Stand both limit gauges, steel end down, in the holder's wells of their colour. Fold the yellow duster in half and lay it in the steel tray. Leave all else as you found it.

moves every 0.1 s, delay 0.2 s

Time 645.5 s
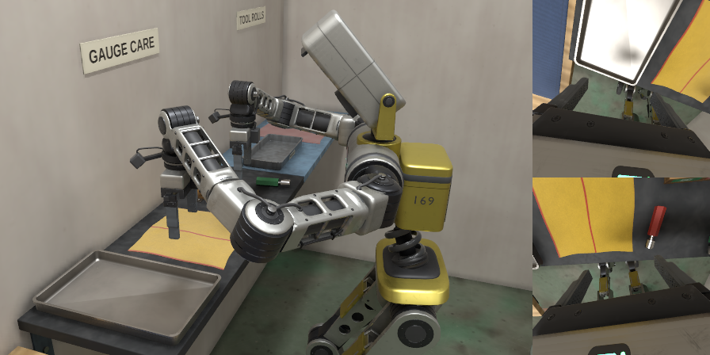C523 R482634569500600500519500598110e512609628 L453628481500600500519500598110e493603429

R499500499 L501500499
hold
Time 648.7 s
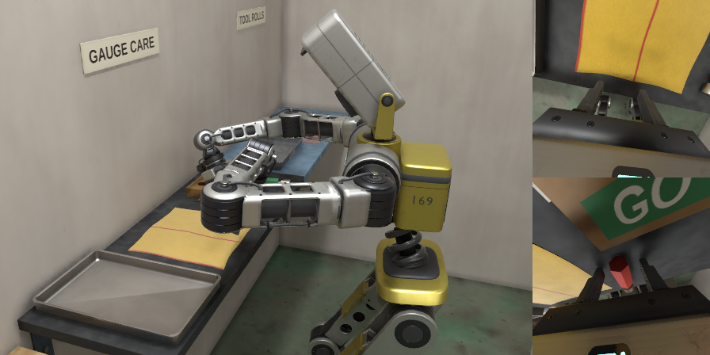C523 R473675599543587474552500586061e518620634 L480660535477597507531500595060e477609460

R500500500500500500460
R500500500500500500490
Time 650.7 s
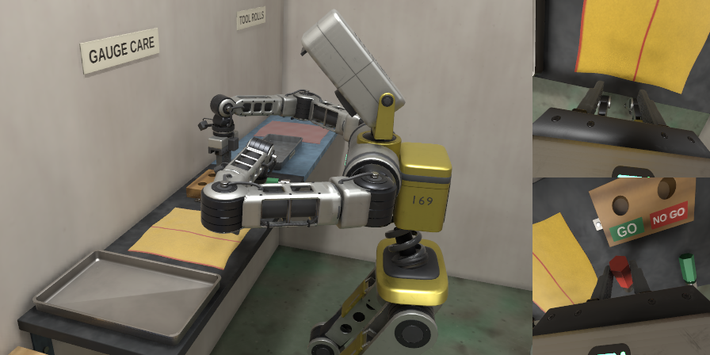C523 R463652611493600502538501592030e531606645 L480660535477597507531500595060e477609460

R490488524506496517500
R490489525506496517500
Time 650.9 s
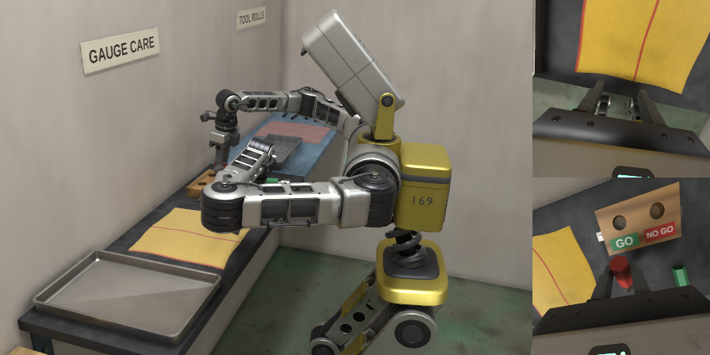C523 R460649616481598506535501594030e535606648 L480660535477597507531500595060e477609460

R491491526506496516500
R492492525505496516500
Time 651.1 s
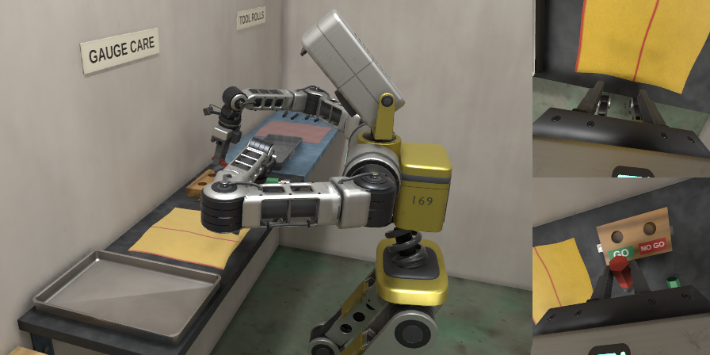C523 R458647622468594509532502595030e540606651 L480660535477597507531500595060e477609460

R492493524505496516500
R492494522505496517500
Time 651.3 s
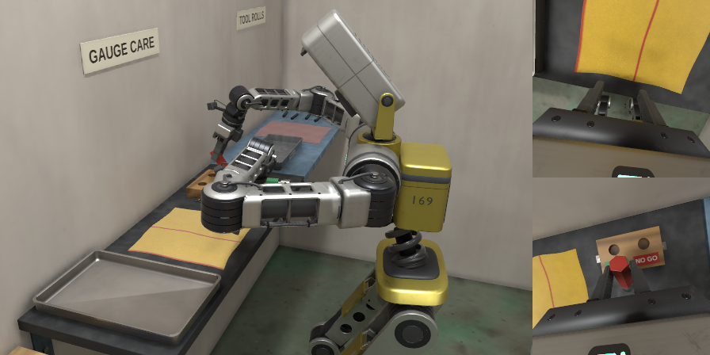C523 R456645627456589512529501596030e545607653 L480660535477597507531500595060e477609460

R493495519505496517500
R494496517505496517500
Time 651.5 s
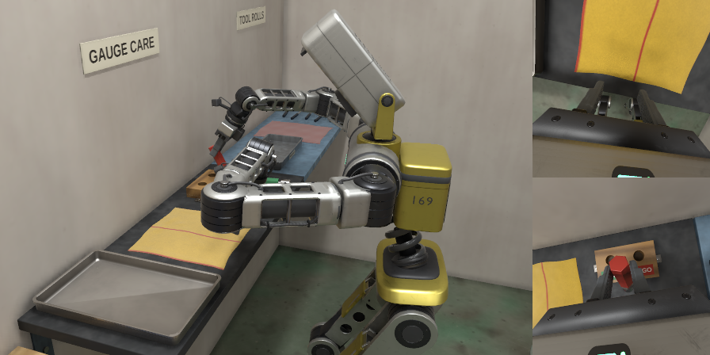C523 R453643634442580514525501597030e551609655 L480660535477597507531500595060e477609460

R494498514504496517500
R495499512504496516500
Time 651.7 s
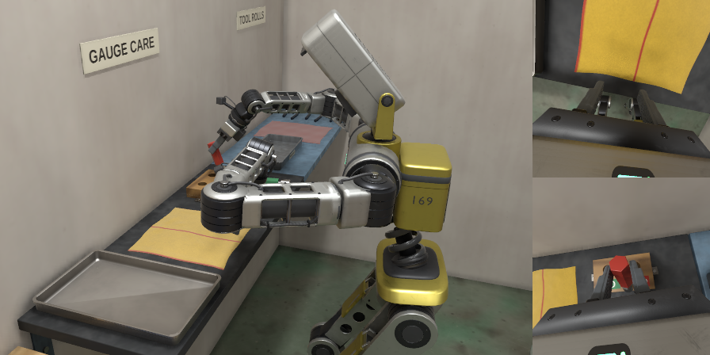C523 R452643637434573515523501597030e556610657 L480660535477597507531500595060e477609460

R496500510504496515500
R497500508503496514500
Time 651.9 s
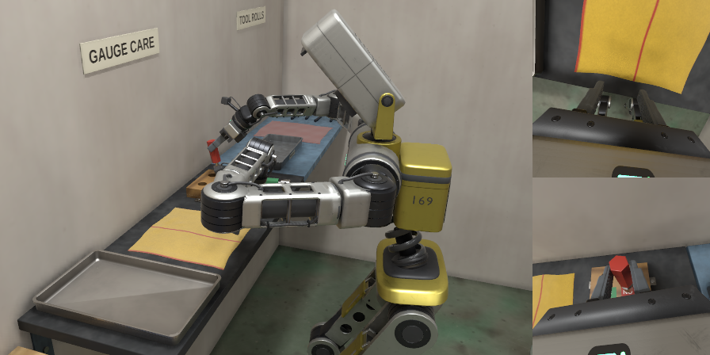C523 R451642640422561514519501598030e561612658 L480660535477597507531500595060e477609460

R499500504501498509500
hold
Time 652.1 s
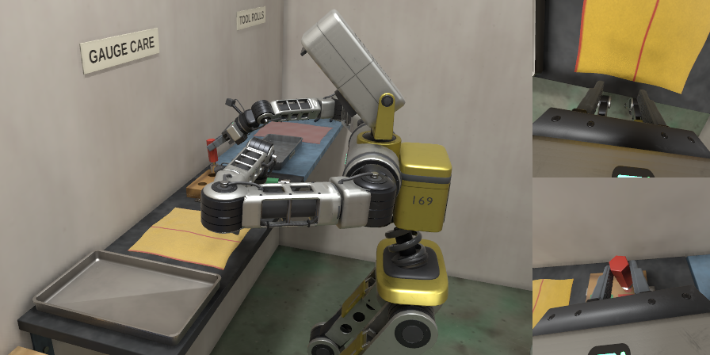C523 R450643642416552513516500599030e564613658 L480660535477597507531500595060e477609460

hold
hold
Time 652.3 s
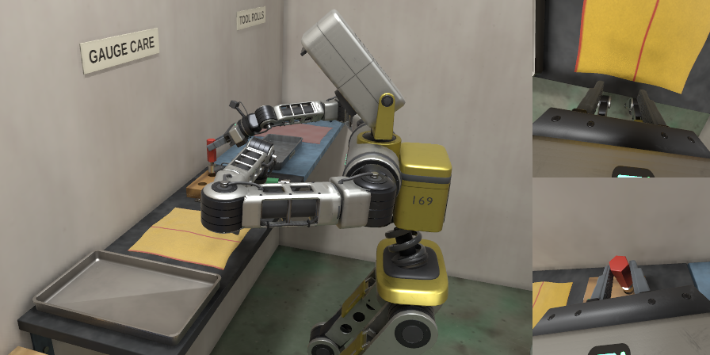C523 R450643642414550513515501599030e565614658 L480660535477597507531500595060e477609460

R500505500
R501511500
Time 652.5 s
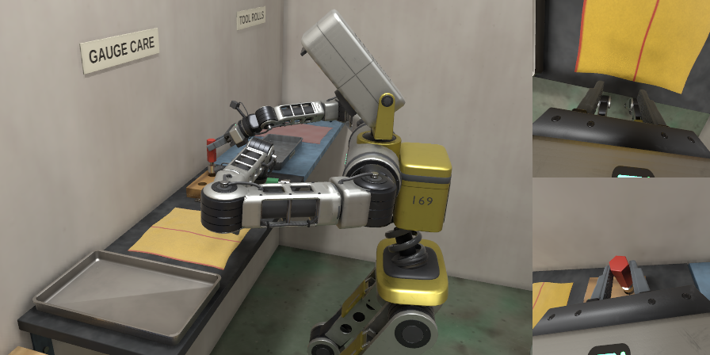C523 R450643642414550513515501599030e565614658 L480660535477597507531500595060e477609460

R501514500
R501514500
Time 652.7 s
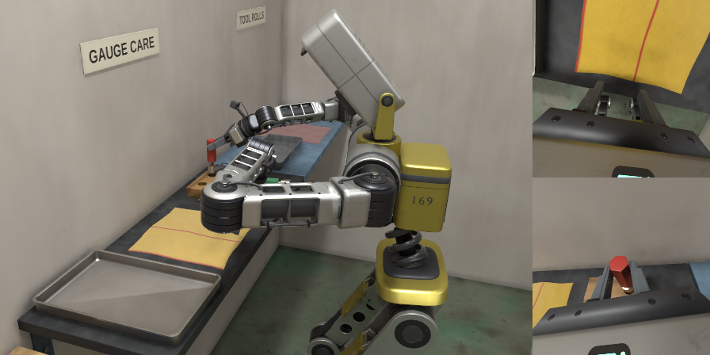C523 R450645642414550513515501599030e565614658 L480660535477597507531500595060e477609460

R500514500
R500514500
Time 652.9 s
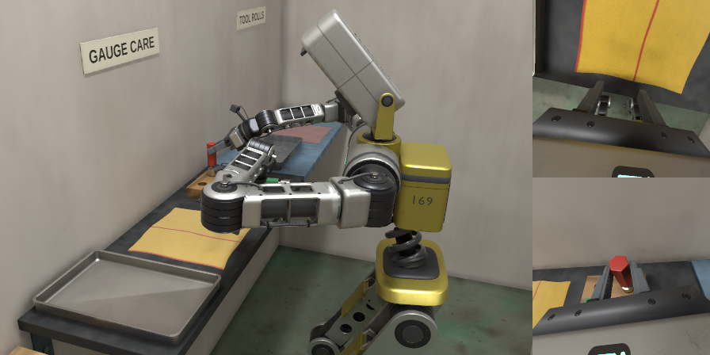C523 R450647642414550513515501599030e565615658 L480660535477597507531500595060e477609460

R500508500
hold
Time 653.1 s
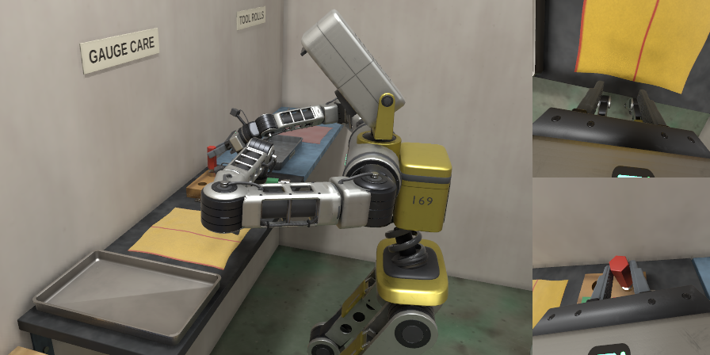C523 R450651642414550513515501599030e565616658 L480660535477597507531500595060e477609460

hold
R501501499500500500520
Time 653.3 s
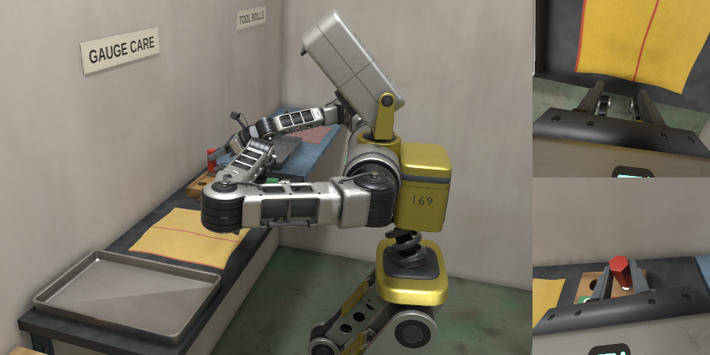C523 R450652642414550513515501599030e565616658 L480660535477597507531500595060e477609460

R502501499500500500532
R502501500
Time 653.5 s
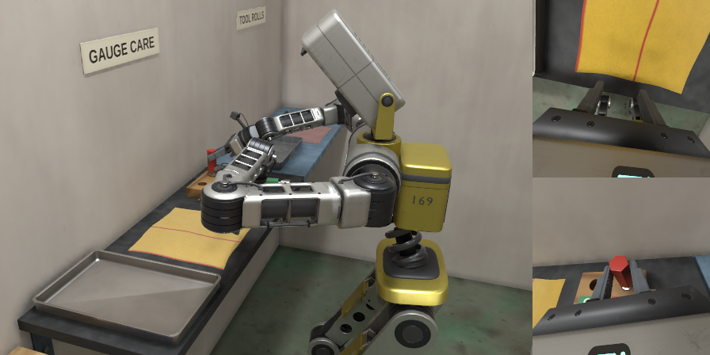C523 R450652642414550513515501599038e565616658 L480660535477597507531500595060e477609460

R504500500500500499500
R514497498499500493500
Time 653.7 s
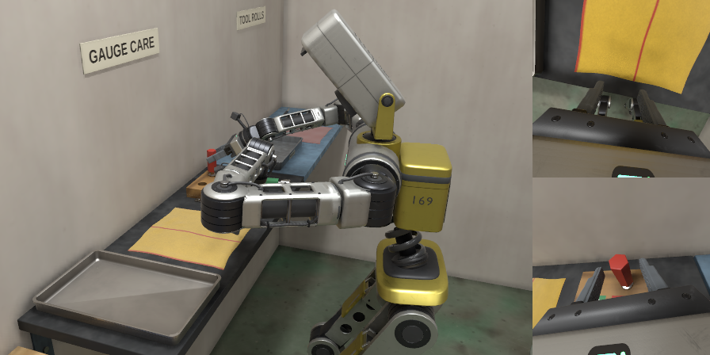C523 R451652642414550513515501599062e565616658 L480660535477597507531500595060e477609460

R523494497498501487500
R527495496497501484500
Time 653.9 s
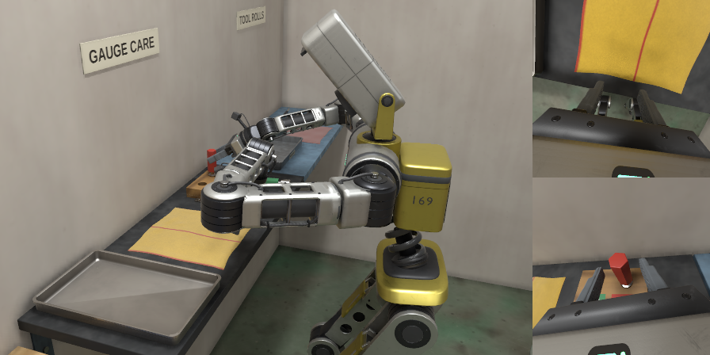C523 R455651642418556513516500599062e567615658 L480660535477597507531500595060e477609460

R526499496496501482500
R524501497496501482500
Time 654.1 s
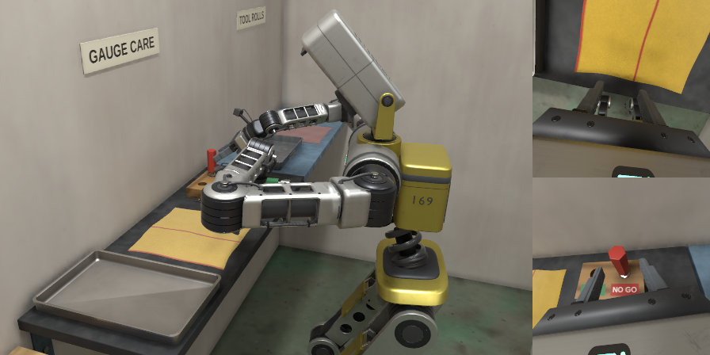C523 R461650641426566512517500599062e569613658 L480660535477597507531500595060e477609460

R522502498496501482500
R521504498496501482500
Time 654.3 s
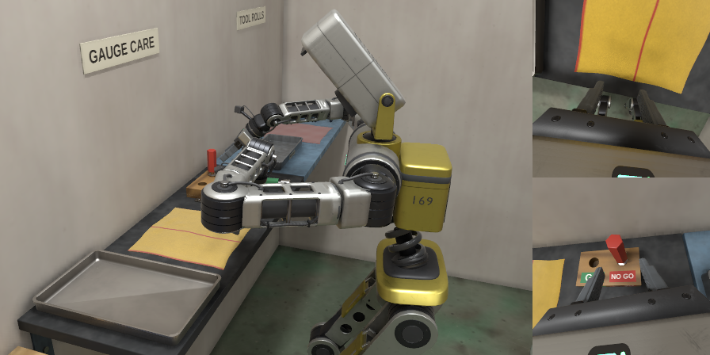C523 R465651640433573511517501598062e569612659 L480660535477597507531500595060e477609460

R519505498496501481500
R518506499497502481500e487494499 Le501500500
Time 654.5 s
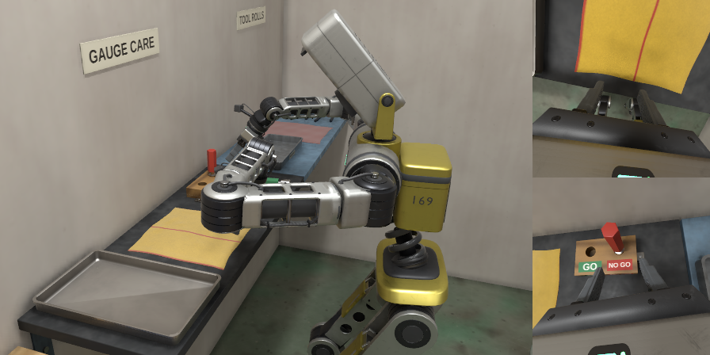C523 R469651640444582510518501598062e568612658 L480660535477597507531500595060e477609460

R517507499497502482500
R517506499496501483500
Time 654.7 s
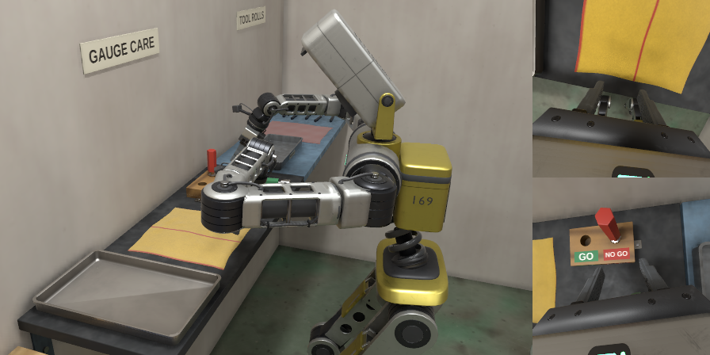C523 R473653640456590508519501598062e566611658 L480660535477597507531500595060e477609460

R516506499495501482500
R515506500496502482500
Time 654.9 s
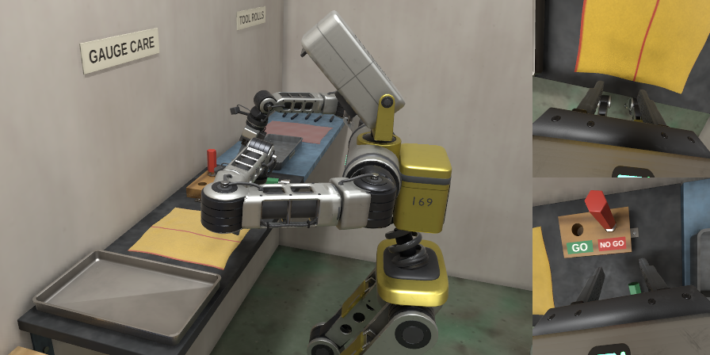C523 R478654640472596505521501598062e563610658 L480660535477597507531500595060e477609460

R515507499496501482500
R515508499496501482500
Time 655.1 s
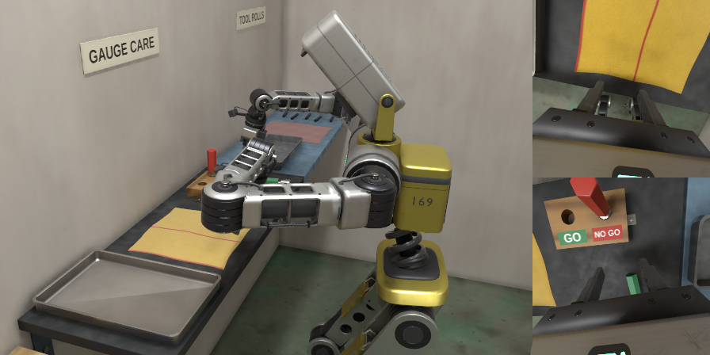C523 R481656640485599503522501598062e560609657 L480660535477597507531500595060e477609460

R514507499496501482500
R513507499495501483500
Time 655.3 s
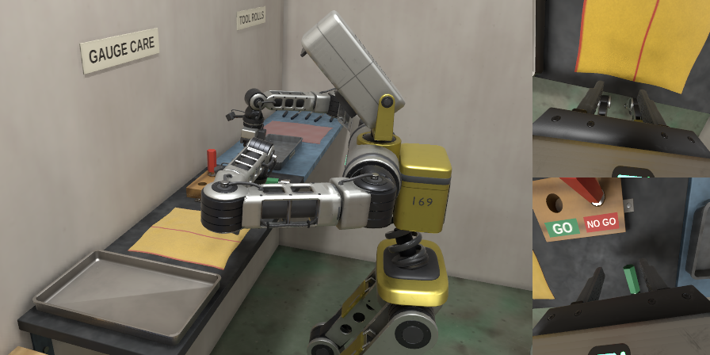C523 R485657640499600499523501597062e556609657 L480660535477597507531500595060e477609460

R513507499495502483500
R513507500496501482500
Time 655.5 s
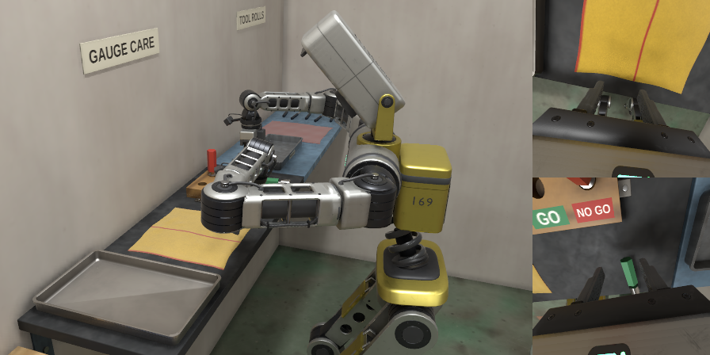C523 R487658639509600497523501597062e553609656 L480660535477597507531500595060e477609460

R512507500496501482500
R512507499496501483500
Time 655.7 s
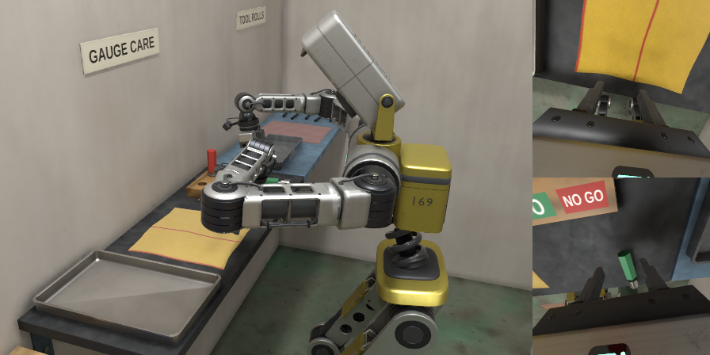C523 R490660639525596493525501597062e549610655 L480660535477597507531500595060e477609460

R512506499495501483500
R511506499495501484500e484498493 Le500501500
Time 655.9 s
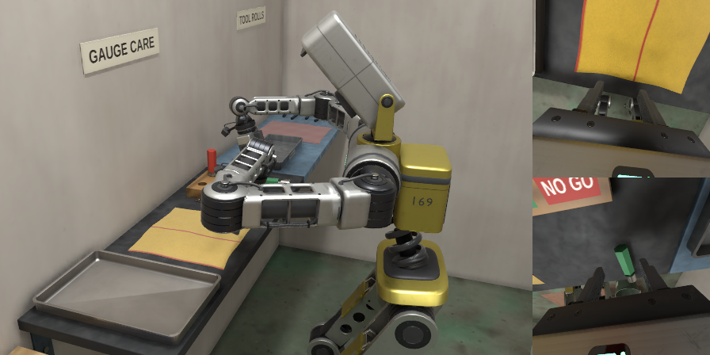C523 R493662639538592489526501597062e545611653 L480660535477597507531500595060e477609460

R509505500497501486500e485495493
R505502500499501492500 Le500497499
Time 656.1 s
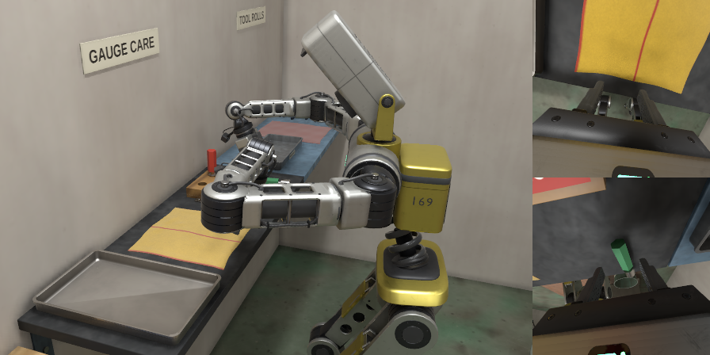C523 R495663639548586486527501596062e541611652 L480660535477597507531500595060e477609460

hold
R500500500500500500500
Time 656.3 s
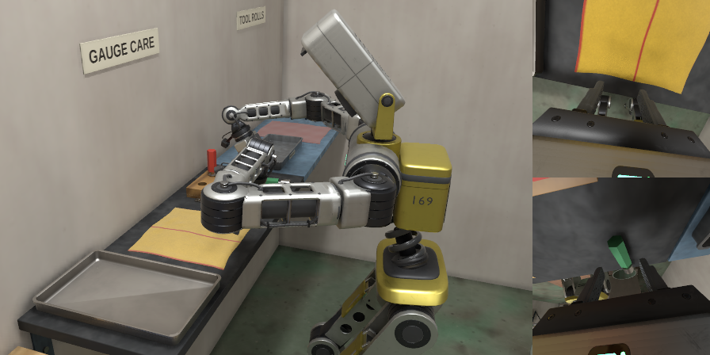C523 R496663639552584485527500596062e539610651 L480660535477597507531500595060e477608460

hold
R500502500
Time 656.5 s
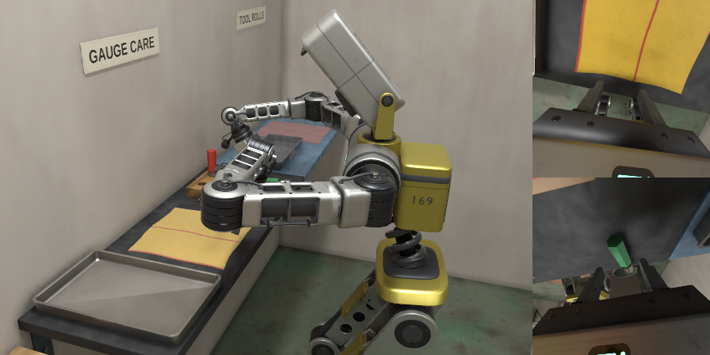C523 R496663639552584485527500596062e539610651 L480660535477597507531500595060e477608460

R499513501
R499523501
R499526501
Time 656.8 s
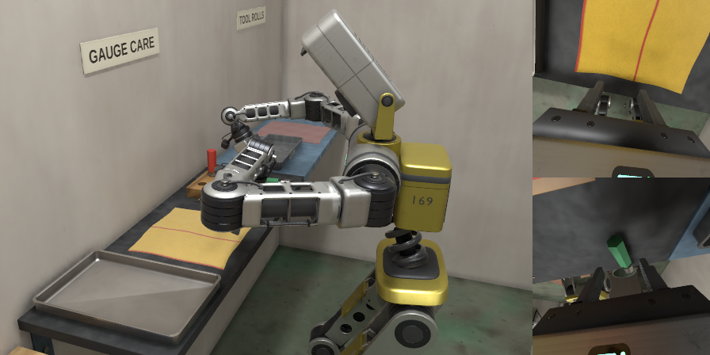C523 R496664639552584485527500596062e539611650 L480660535477597507531500595060e477608460

R499522500
R500513500
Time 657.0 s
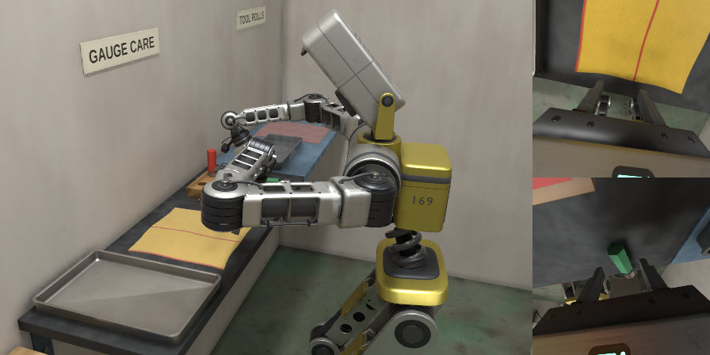C523 R496670639552584485527500596062e538613650 L480660535477597507531500595060e477608460

hold
hold
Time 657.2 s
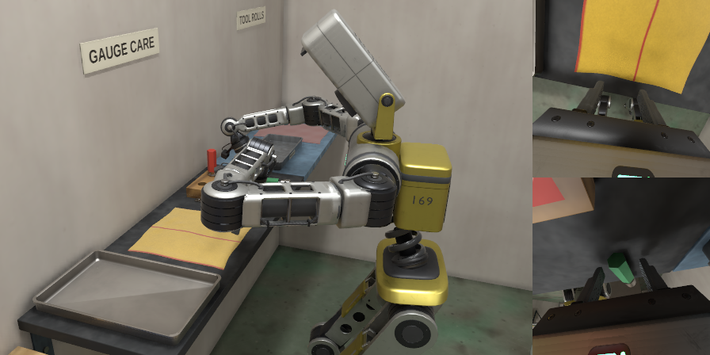C523 R496675639552584485527500596062e538614650 L480660535477597507531500595060e477608460

R500499500500500500460
R500500500500500500460
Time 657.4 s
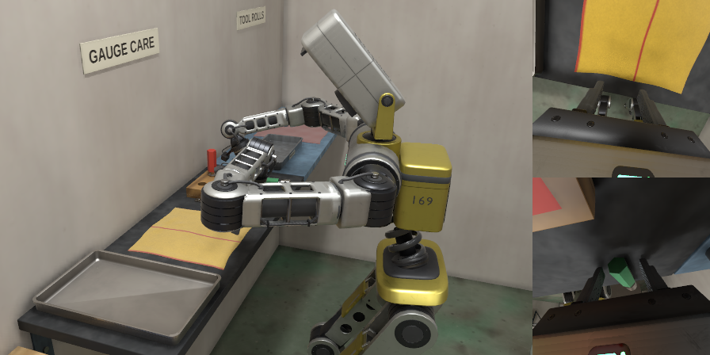C523 R496675639552584485527500596062e538614650 L480660535477597507531500595060e477608460

R500500500500500500460
R500500500500500500490
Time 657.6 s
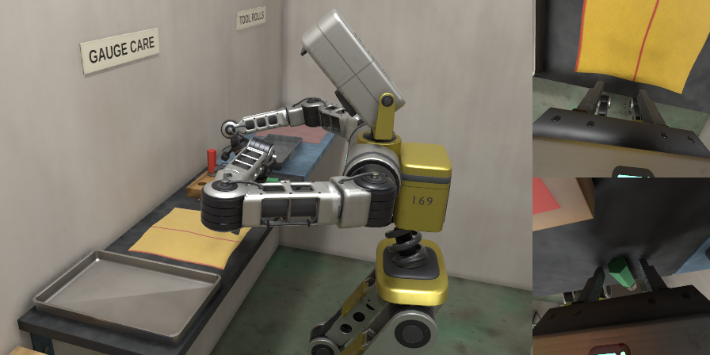C523 R496675639552584485527500596030e538614650 L480660535477597507531500595060e477608460

R500500500500500500490
R500500500500500500490
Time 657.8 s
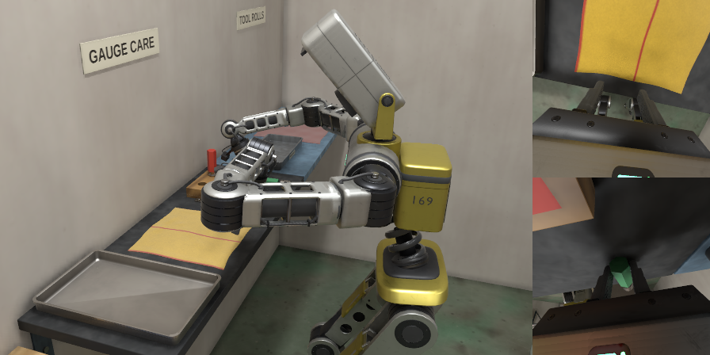C523 R496675639552584485527500596030e538614650 L480660535477597507531500595060e477608460

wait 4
R496489498501499506500
R492478497503498512500
R488473496504498515500
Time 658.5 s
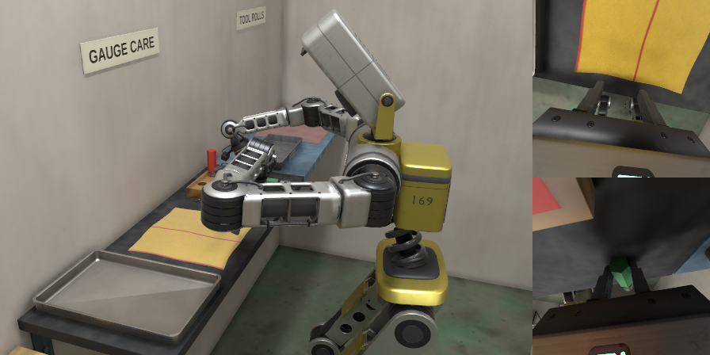C523 R494672639547587487526501597030e539614651 L480660535477597507531500595060e477608460

R485473496504498516500
R481475495504498516500
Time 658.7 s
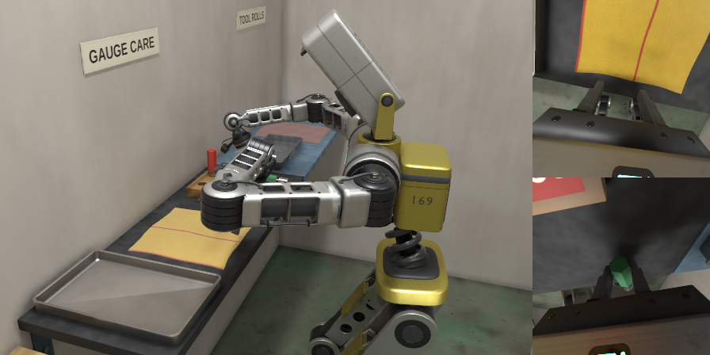C523 R492666638536593490524501597030e543611652 L480660535477597507531500595060e477608460

R479478495504498516500
R478480494504498517500
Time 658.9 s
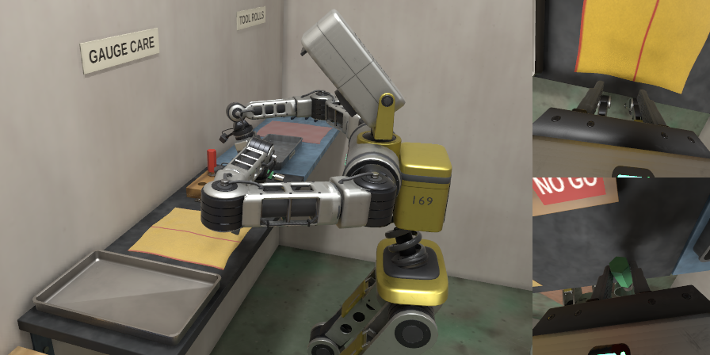C523 R489662637527596493523501597030e545609653 L480660535477597507531500595060e477608460

R478480493504498517500
R477481493504498517500
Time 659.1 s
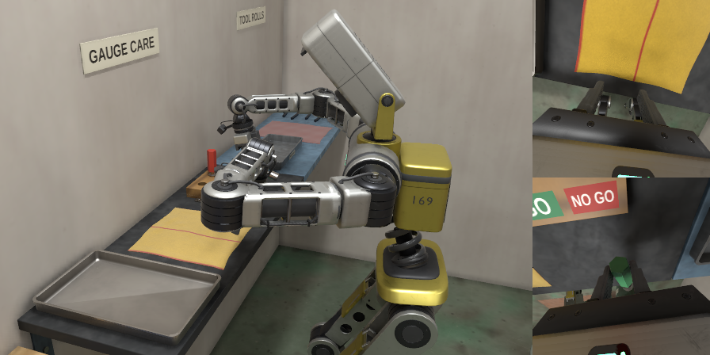C523 R482657636511599497521501598030e546607654 L480660535477597507531500595060e477608460

R475483492503498517500
R474485492503498517500e502494500
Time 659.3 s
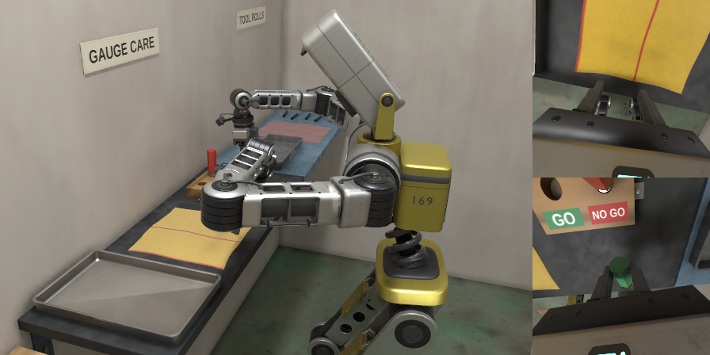C523 R479653634501600499520500598030e547606654 L480660535477597507531500595060e477608460

R473487491503498517500
R473488491503498517500
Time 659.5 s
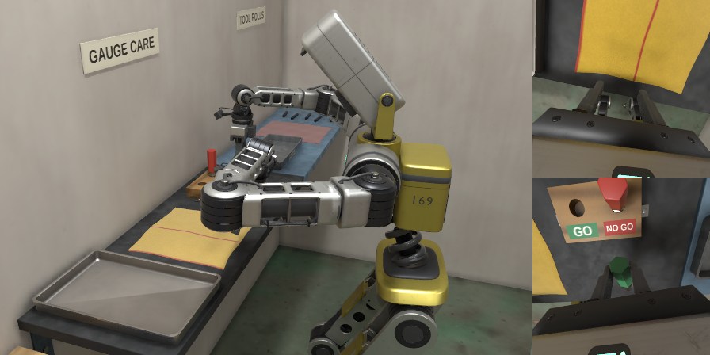C523 R471650632485599502518501598030e547605654 L480660535477597507531500595060e477608460

R472489490503497517500
R472490490503497517500
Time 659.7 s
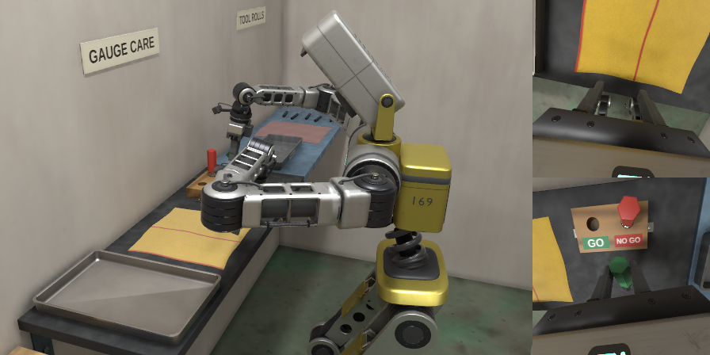C523 R467648630475597503517501599030e547605654 L480660535477597507531500595060e477608460

R472491489503498517500
R474492490503498518500
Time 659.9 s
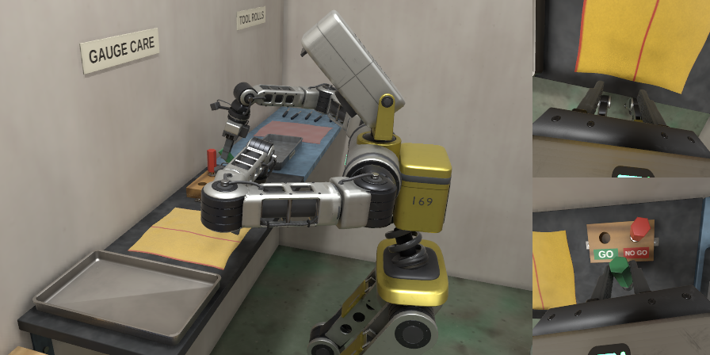C523 R460646628463593505514501599030e547605654 L480660535477597507531500595060e477608460

R477494492503498518500
R481496495502498517500
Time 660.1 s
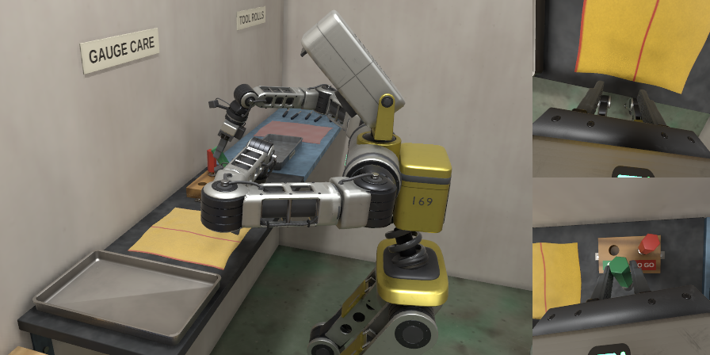C523 R453644625447585506512500599030e546606653 L480660535477597507531500595060e477608460

R483497496502498517500
R486498498502498518500
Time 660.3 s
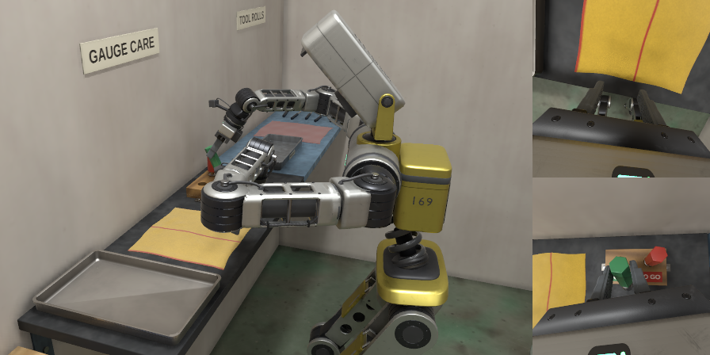C523 R449643624437577506511501599030e547607654 L480660535477597507531500595060e477608460

R489499499502498518500
R491499499502497516500
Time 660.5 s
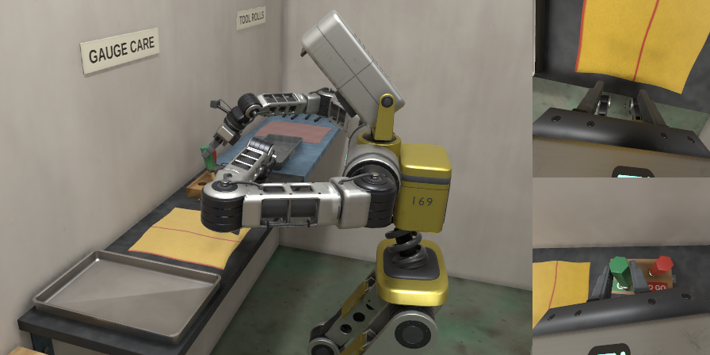C523 R447643623429570506510501600030e549609655 L480660535477597507531500595060e477608460

R493500500502498514500
R497500500501499508500
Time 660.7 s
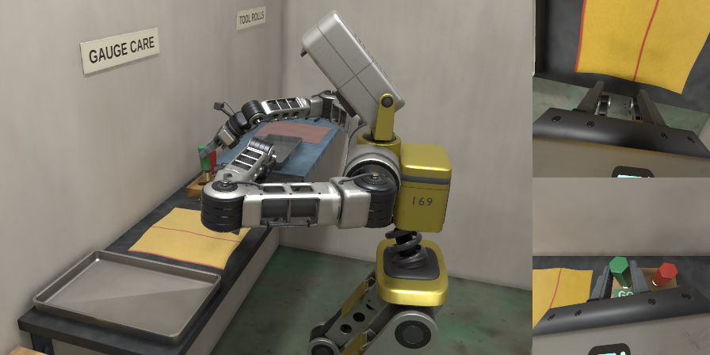C523 R444643623421560506508500600030e551611655 L480660535477597507531500595060e477608460

R500500500
hold
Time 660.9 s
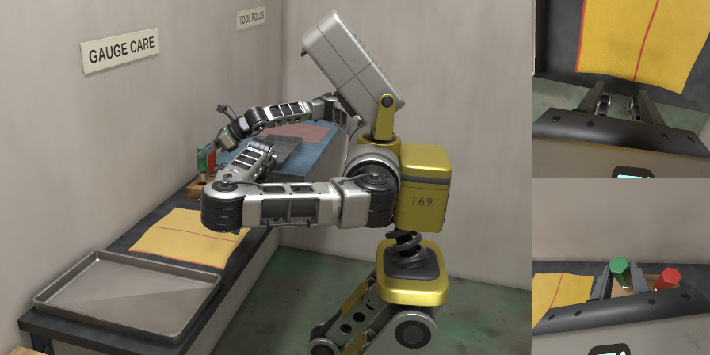C523 R444643623416555505507500600030e552613656 L480660535477597507531500595060e477608460

R500500500500500500500
hold
R500500500
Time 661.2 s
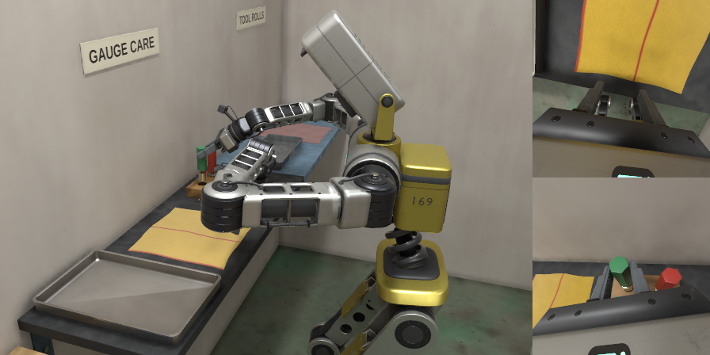C523 R444643623416555505507500600030e552613656 L480660535477597507531500595060e477608460

R499505500
R498510500
R499513500
